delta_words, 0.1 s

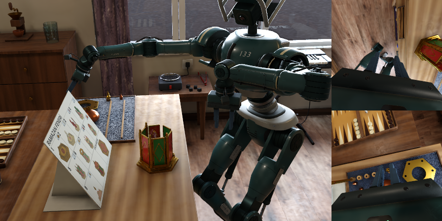R -472 720 1804, -57 82 -1, -3 -1 100, 16. L 187 683 1331, 0 100 0, -94 0 33, 40. Base. Camera 880, -1 42 91, 100 3 0

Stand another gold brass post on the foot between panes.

R right 1 down 9 near 1 L right 0 B500500500
